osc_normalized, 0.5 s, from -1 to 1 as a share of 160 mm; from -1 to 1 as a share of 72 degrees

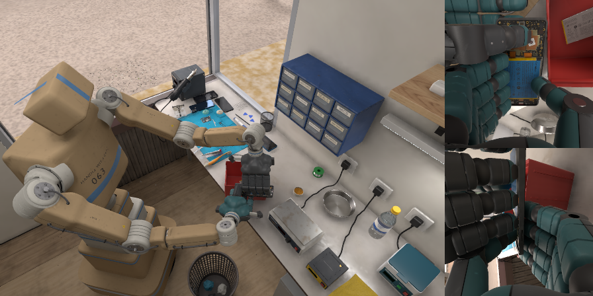R 661 110 154, 8 93 -36, 14 -37 -92, 0, tips 0 -15 179, 43 10 183, 14 10 183, -14 10 183, -43 10 183. L 732 128 193, 18 -22 -96, 3 98 -22, 34, tips 0 34 181, 43 -26 184, 14 -26 184, -14 -26 184, -43 -26 184. Camera 715 -584 1213, -13 66 -74, 98 19 -1

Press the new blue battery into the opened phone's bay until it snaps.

[0.000, 0.000, 0.000, 0.000, 0.000, 0.000, 1.00, 0.000, 0.000, 0.000, 0.000, 0.000, 0.000, 0.000, 0.000, 0.000, 0.000, 0.000, 0.000, 0.000, 0.000, 0.000, 0.013, -0.008, -0.005, 0.000, 0.000, 0.000, 0.75, 0.000, 0.000, 0.000, 0.000, 0.000, 0.000, 0.000, 0.000, 0.000, 0.000, 0.000, 0.000, 0.000, 0.000, 0.000]
